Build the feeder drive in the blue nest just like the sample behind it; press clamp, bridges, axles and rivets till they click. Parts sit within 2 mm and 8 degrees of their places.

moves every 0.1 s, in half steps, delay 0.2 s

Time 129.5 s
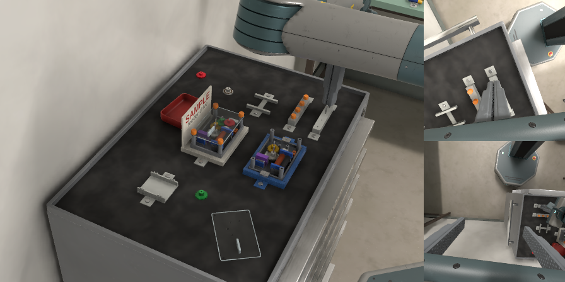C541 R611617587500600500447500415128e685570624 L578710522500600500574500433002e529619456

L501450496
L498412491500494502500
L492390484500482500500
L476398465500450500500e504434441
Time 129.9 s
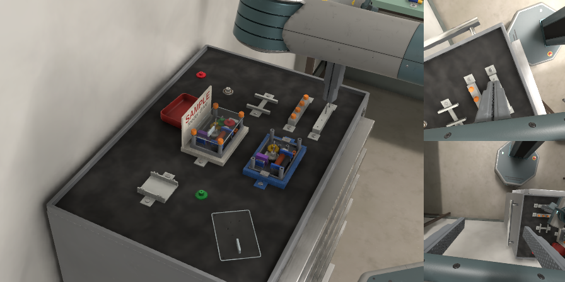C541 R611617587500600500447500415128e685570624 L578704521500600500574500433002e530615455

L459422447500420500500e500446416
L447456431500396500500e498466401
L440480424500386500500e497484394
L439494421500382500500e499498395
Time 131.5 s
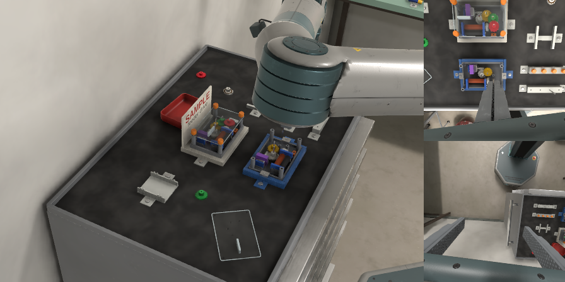C541 R611617587500600500447500415128e685570624 L547699484500600500530500595002e533613403

hold
hold
L502500499
hold
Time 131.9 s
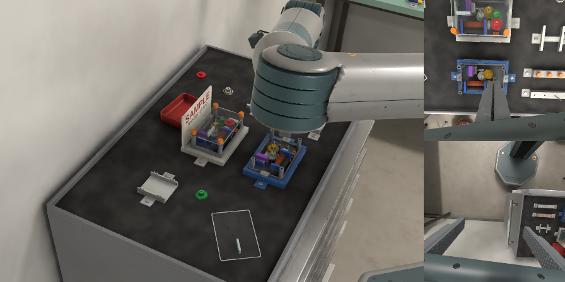C541 R611617587500600500447500415128e685570624 L547703484500600500530500595002e533614403

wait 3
L502498500
hold
hold
L502500500
L500502502
L500504500e499498506
L500508500e498500508
L502508500e498498508
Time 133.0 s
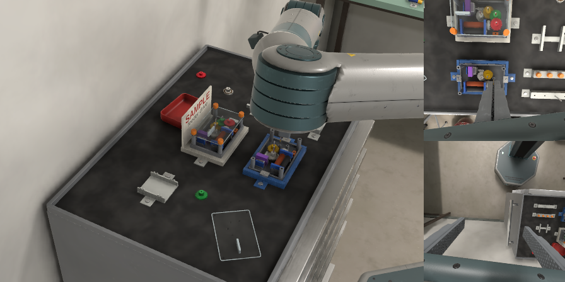C541 R611617587500600500447500415128e685570624 L547703485500600500530500595002e533615404

L502508500
L502508500
L502506499
hold
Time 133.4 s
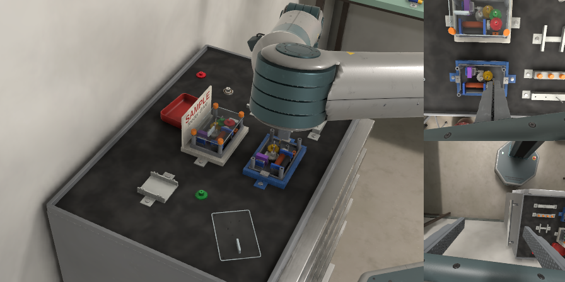C541 R611617587500600500447500415128e685570624 L547705485500600500530500595002e533614404

L502506499
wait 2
L502500499
L502496499
L502492499
L502490499
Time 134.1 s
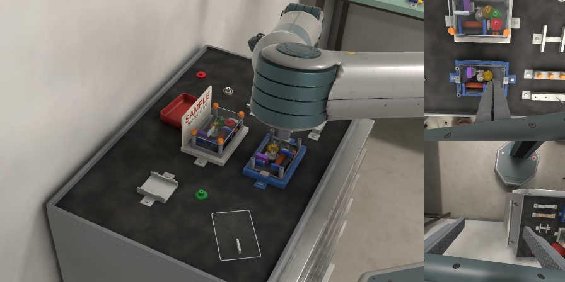C541 R611617587500600500447500415128e685570624 L547705485499600500530500595002e533614404

L502490499
hold
hold
hold
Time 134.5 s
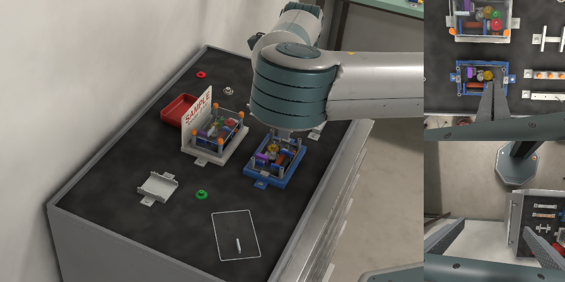C541 R611617587500600500447500415128e685570624 L547704485500600500530500595002e533614404

hold
L502500499
L502502499
L502504499
L502506499
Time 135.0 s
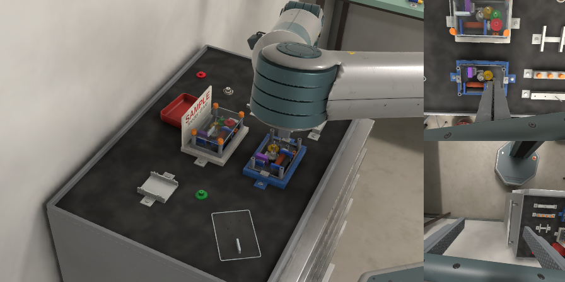C541 R611617587500600500447500415128e685570624 L547704484500600500530500595002e533614404

L502506499
L502506499
L502506500
hold
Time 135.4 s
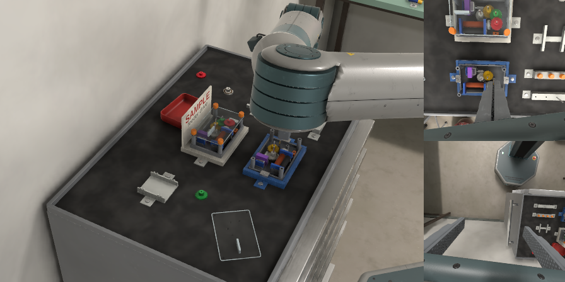C541 R611617587500600500447500415128e685570624 L547705484500600500530500595002e533615404

hold
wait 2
L502510499
L502522499
L502530499
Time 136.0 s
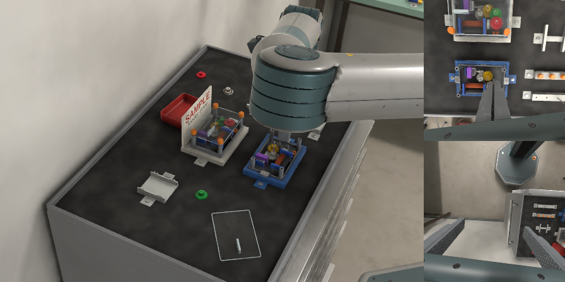C541 R611617587500600500447500415128e685570624 L547706484500600500530500595002e532615404

L502530499
L502520499
hold
hold
